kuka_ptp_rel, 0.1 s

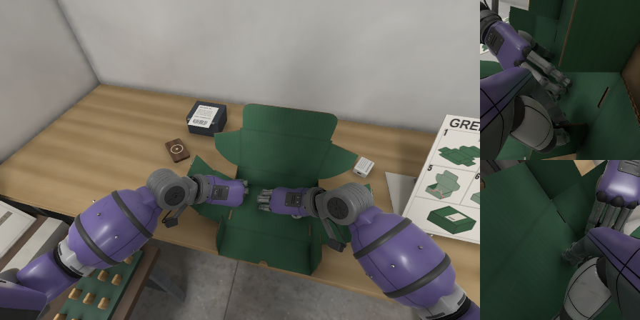R joints 44 28 -46 98 52 -54 -59, 458 -22 14, 38 2 -92, -1 100 2, 96, tips 14 -11 123, 20 105 124, 4 106 125, -12 106 122. L joints 25 35 -26 109 52 -43 -81, 468 115 43, 68 0 -73, 0 100 0, 0, tips 13 -38 124, 21 -51 125, 3 -50 125, -13 -50 122. Torso joints 468. Base. Camera 141 19 573, 63 16 -76, 24 -97 0

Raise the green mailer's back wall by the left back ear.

R: GRIP(86.9)
R: SET_thumb({thumb_x 0.6, thumb_y -0.8, thumb_z 1.1})
L: SET_thumb({thumb_x 1.7, thumb_y -0.3, thumb_z -0.1})
L: SET_index({index_x -0.4, index_y -1.3, index_z 1.0})
